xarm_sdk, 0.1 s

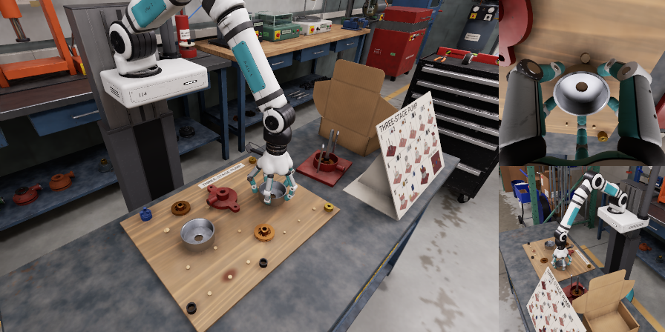R 607 127 45, 0 0 -100, 69 72 0, 92, tips 0 -55 147, 49 -16 147, 32 45 147, -31 43 147, -50 -16 147. Base. Camera 1030 -377 609, -59 56 -59, 68 73 1
arm.set_servo_cartesian([607.1, 127.3, 44.9, -179.9, 0.0, 136.3])
arm.set_gripper_position(497)
arm.move_thumb(0.0, -54.8, 146.8)
arm.move_index(48.9, -15.9, 146.8)
arm.move_middle(32.3, 44.7, 147.0)
arm.move_ring(-30.8, 42.6, 146.9)
arm.move_little(-49.8, -16.2, 146.8)
base.move(0.0, 0.0, 0.0)

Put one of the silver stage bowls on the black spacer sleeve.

arm.set_servo_cartesian([607.0, 127.3, 45.0, -179.9, 0.0, 136.3])
arm.set_gripper_position(453)
arm.move_thumb(0.0, -49.0, 146.8)
arm.move_index(48.7, -15.8, 145.8)
arm.move_middle(28.9, 40.0, 147.0)
arm.move_ring(-30.6, 42.4, 145.9)
arm.move_little(-49.5, -16.1, 145.8)
base.move(0.1, 0.0, 0.0)
